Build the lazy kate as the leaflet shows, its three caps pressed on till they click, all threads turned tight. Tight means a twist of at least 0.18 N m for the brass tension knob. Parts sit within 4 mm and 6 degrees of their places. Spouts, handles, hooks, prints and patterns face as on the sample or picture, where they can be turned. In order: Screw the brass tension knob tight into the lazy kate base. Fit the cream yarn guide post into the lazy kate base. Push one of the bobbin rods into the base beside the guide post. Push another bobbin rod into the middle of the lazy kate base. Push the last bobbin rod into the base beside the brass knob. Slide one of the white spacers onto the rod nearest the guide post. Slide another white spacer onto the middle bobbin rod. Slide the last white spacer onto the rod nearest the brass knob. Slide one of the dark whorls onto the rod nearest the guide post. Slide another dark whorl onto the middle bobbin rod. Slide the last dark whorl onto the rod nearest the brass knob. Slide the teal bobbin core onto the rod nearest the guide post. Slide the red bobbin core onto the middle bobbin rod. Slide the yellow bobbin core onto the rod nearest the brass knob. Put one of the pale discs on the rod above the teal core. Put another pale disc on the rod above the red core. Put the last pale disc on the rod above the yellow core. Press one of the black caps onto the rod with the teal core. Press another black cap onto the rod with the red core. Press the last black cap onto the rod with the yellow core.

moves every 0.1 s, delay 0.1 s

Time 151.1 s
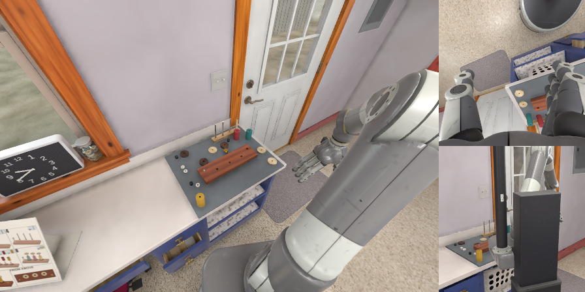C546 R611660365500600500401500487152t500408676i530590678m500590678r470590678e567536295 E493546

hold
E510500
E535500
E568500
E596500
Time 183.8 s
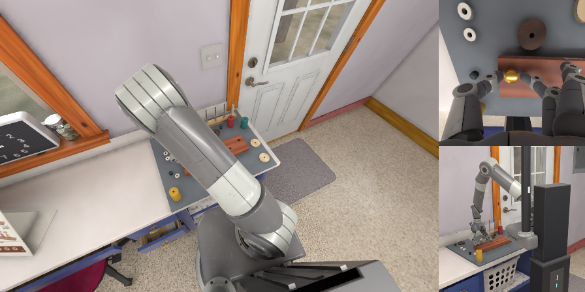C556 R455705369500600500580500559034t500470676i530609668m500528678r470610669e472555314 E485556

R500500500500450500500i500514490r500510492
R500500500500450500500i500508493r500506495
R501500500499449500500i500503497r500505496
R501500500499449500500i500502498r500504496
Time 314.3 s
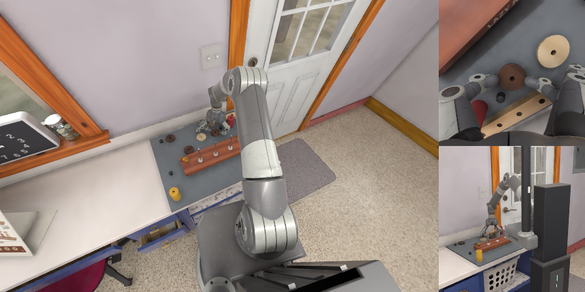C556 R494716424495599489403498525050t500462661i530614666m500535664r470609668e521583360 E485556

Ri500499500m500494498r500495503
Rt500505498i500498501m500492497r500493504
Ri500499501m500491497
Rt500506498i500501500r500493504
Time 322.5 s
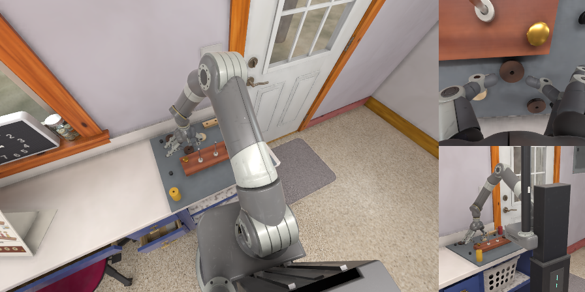C556 R455710391498600499407497465053t500460662i530623658m500537664r470624658e502565346 E485556

hold
hold
hold
R500507500
R500514500
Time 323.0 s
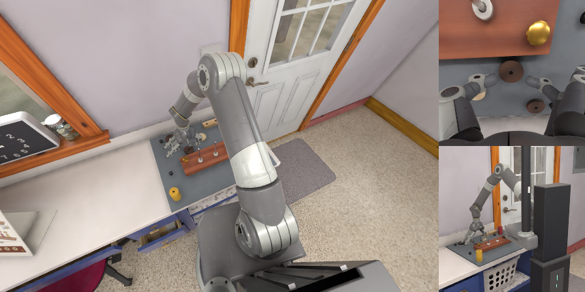C556 R455710391497600499406497465053t500460662i530623658m500537664r470624658e501566347 E485556

R500515500
R500511500
R500506500500500500500
hold
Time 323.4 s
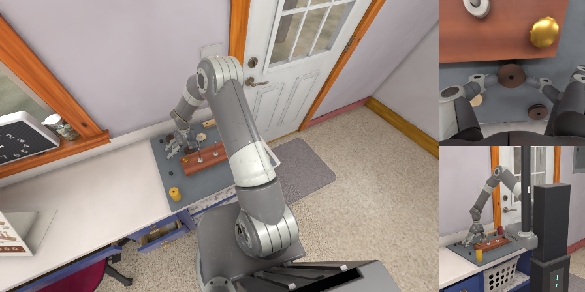C556 R455716391497600499406497465053t500460662i530623658m500537664r470624658e500569348 E485556

R500500500
Ri500501499m500496496
Rm500495496
hold
Rt500501500m500501500
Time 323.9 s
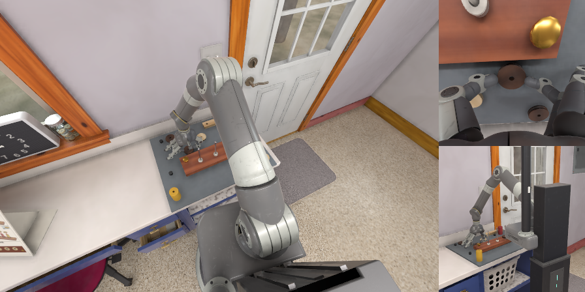C556 R455716391498600499406497465050t500460662i530623659m500534661r470624658e500569348 E485556

Rt500504499i500501499m500497500r500499500
Rt500506499i500497503m500494499r500496503
Rt500507499i500493506m500491498r500492506
Ri500490507m500491497r500493506
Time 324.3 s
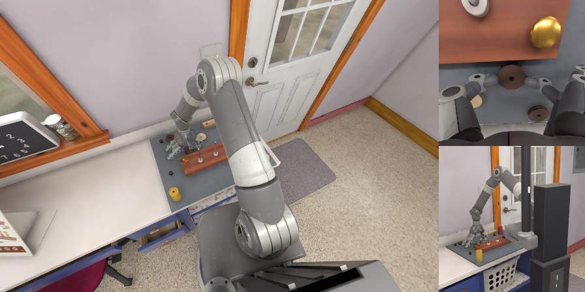C556 R455716391498600499406497465049t500462661i530620661m500535662r470616665e500569348 E485556

Rt500506498i500491507m500490496r500495504
Ri500493505r500497502
Ri500492505r500497502
R500499500t500505498i500495504
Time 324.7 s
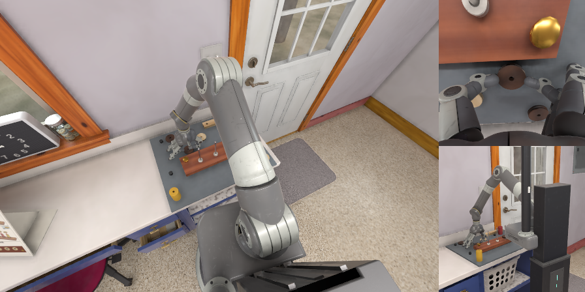C556 R455716391498600499406497465048t500463661i530611668m500534662r470610669e500569348 E485556

R500490500i500495503r500497502
R502479500500499500500i500495503
R509466498500494500500i500497502
R517458495500489500500i500497501
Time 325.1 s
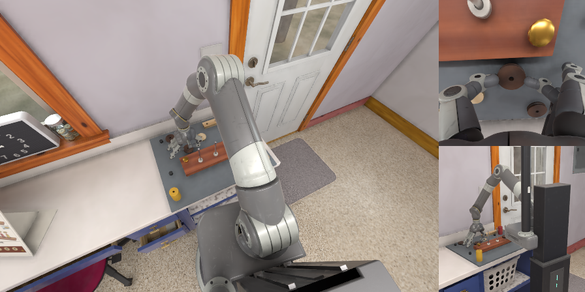C556 R455709391498600499407498463048t500462661i530604672m500534661r470607671e504563345 E485556

R523458494500485500500
R527463493499483500500
R528467493499482500500i500496502
R528469493499482500500i500494503
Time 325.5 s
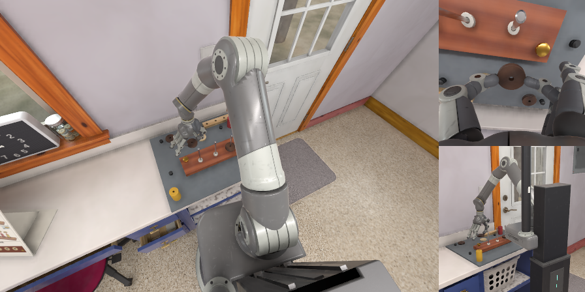C556 R467690387497600499420497439048t500462661i530601673m500534661r470607671e516550338 E485556

R528470492500482499500
R527471493500482499500
R527473493499482500500
R526476493499483500500
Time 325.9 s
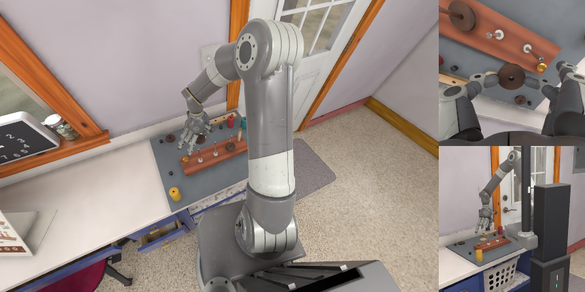C556 R478679385498600499438498422048t500462661i530596676m500534661r470607671e527541329 E485556

R523484494499485499500
R519492495499488499500
R513499497499492500500
R508501498500495500500
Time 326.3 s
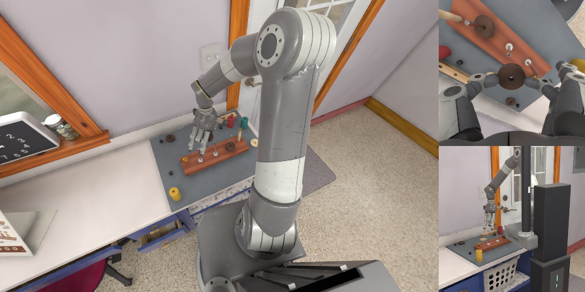C556 R488673382499600497456497410048t500462661i530596676m500534661r470607671e533538324 E485556

R504501499
hold
hold
hold
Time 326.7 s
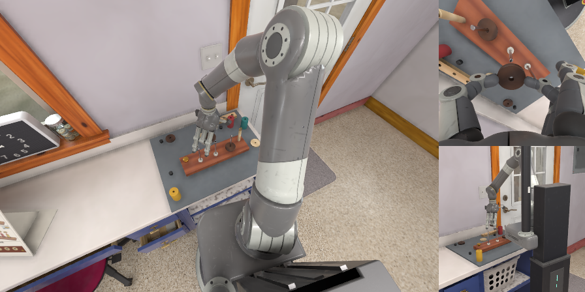C556 R489673382499600498458497409048t500462661i530596676m500534661r470607671e533538324 E485556

hold
R504502498
R509504496
R513505495
R513505495
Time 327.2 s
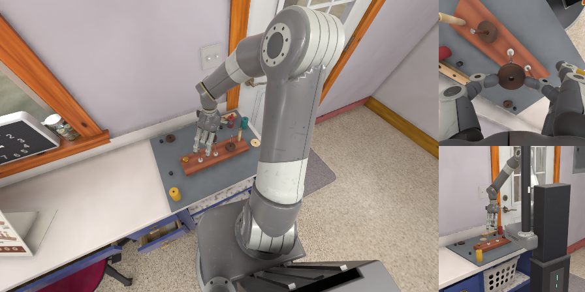C556 R492675380499600498458497409048t500462661i530596676m500534661r470607671e534537323 E485556

R511504496
R507503497500499499500
R503503499
R501504500
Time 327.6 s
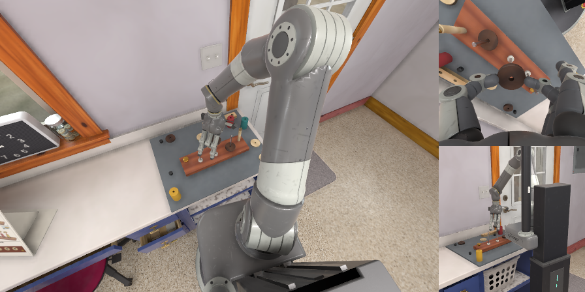C556 R496676379500600498459498409048t500462661i530596676m500534661r470607671e535537323 E485556

R500504500
R500504500
R500504499
R500504500e496500500
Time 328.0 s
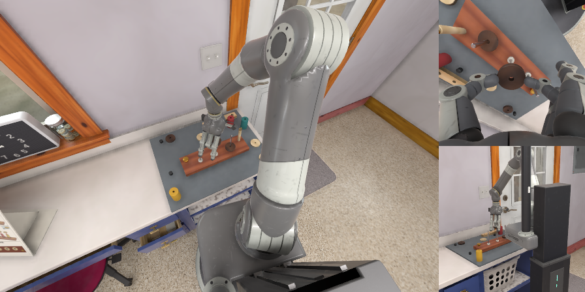C556 R496678379500600498459498409048t500462661i530596676m500534661r470607671e535538324 E485556

hold
hold
hold
hold
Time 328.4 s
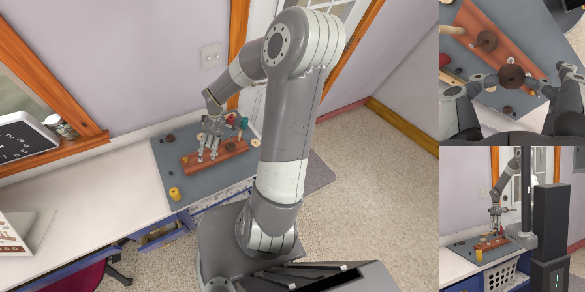C556 R496679379500600498459498409048t500462661i530596676m500534661r470607671e534538324 E485556

R500506500
R500513500
R500521501
R500528500
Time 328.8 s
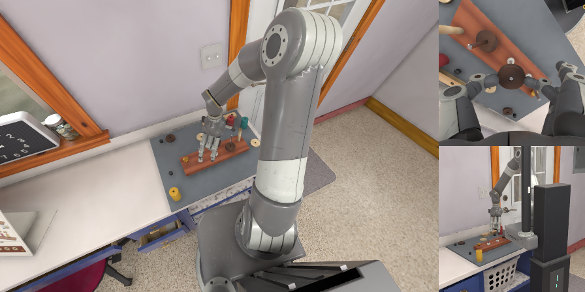C556 R496684379500600497459498409048t500462661i530596676m500534661r470607671e533541328 E485556

R500532500
R500533500
R500531500
R500529500
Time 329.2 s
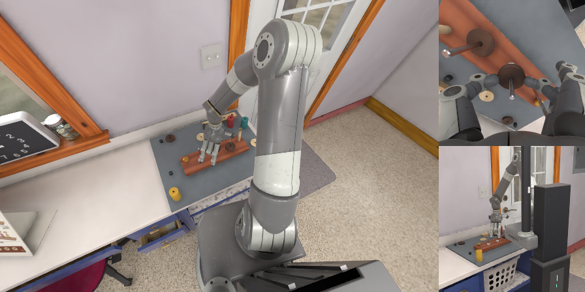C556 R496698379500600497459497409048t500462661i530596676m500534661r470607671e531548337 E485556

R500521500
R500513500t500504498i500499500m500493497
R500506500t500501499m500498499
Rt500499501i500501500m500501501
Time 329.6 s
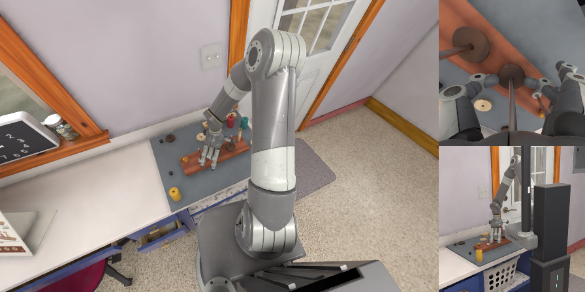C556 R496705379500600498459498409048t500462661i530595676m500534661r470607671e529552341 E485556

Rt500498503i500501500m500502504
Rt500496507m500504507
R500501500t500496506
Rm500502504
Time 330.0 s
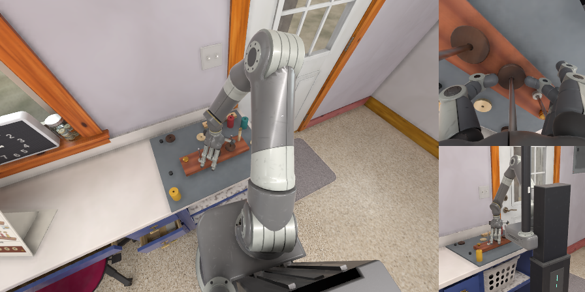C556 R496705379500600498459498409054t500459665i530596676m500537666r470607671e529552341 E485556

Rm500501502
hold
Rt500502498
Rt500501499i500514492r500509494
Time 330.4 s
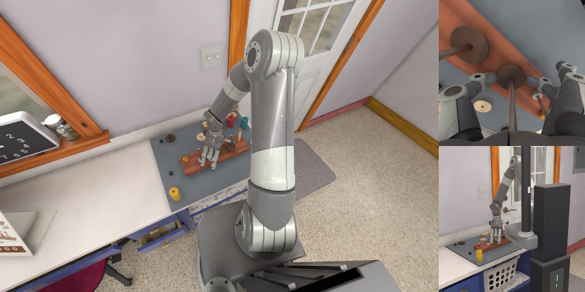C556 R496706379500600498459498409058t500457668i530596676m500539669r470607671e529552341 E485556

Rt500500499i500517490m500501500r500510493
Ri500516490r500509493
Ri500511492r500507494
Rt500500499i500509494r500505496
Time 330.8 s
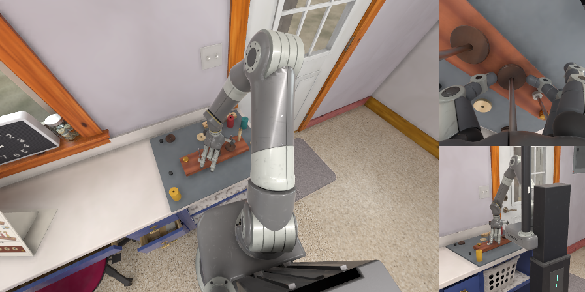C556 R496706379500600498459498409058t500458667i530613666m500540669r470614666e529552341 E485556

R500498500i500509493
R500490500i500507494r500505496
R500479500i500505496r500505496
R500465499r500506495
